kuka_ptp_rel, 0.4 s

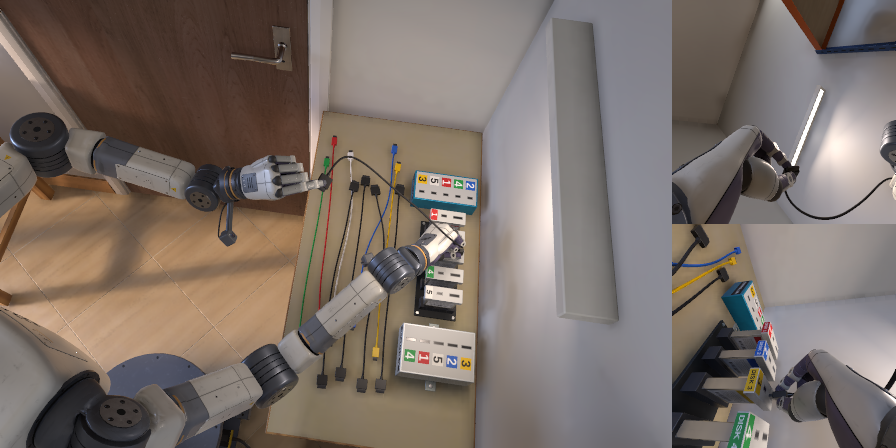R joints 36 18 16 72 -3 -46 -43, 715 -546 931, 30 -68 -67, 95 20 22, 0, tips 9 40 124, 19 56 127, 6 45 63, -10 43 56, -22 41 51. L joints 80 6 -93 81 -81 -32 129, 594 -253 1169, 67 -73 -13, 26 40 -88, 0, tips 17 -38 124, 17 -56 126, 7 -45 63, -10 -43 56, -22 -41 51. Torso joints 702. Base. Camera 207 -480 2000, 37 17 -91, 50 -86 4

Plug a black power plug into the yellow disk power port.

R: PTP_REL {A1 -0.14, A2 0.21, A3 0.07, A4 -0.73, A5 0.30, A6 0.77, A7 -0.09}
L: PTP_REL {A1 0.01, A2 -0.10, A3 -0.02, A4 -0.16, A5 -0.04, A6 0.02, A7 0.08}
